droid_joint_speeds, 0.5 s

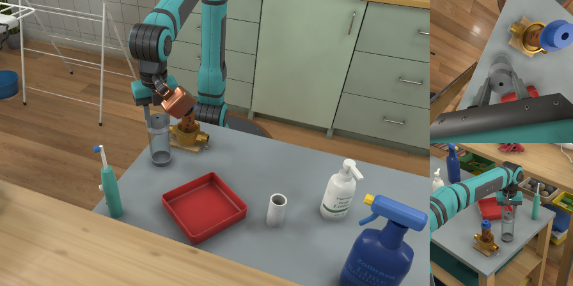R joints -24 -8 109 0 80 -38, 529 204 149, 0 0 -100, -88 48 0, 42. Camera 1043 818 713, -61 -49 -63, -64 77 2

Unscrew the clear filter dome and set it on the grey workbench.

[0.00, 0.00, 0.00, 0.00, 0.00, 0.00, 0.71]
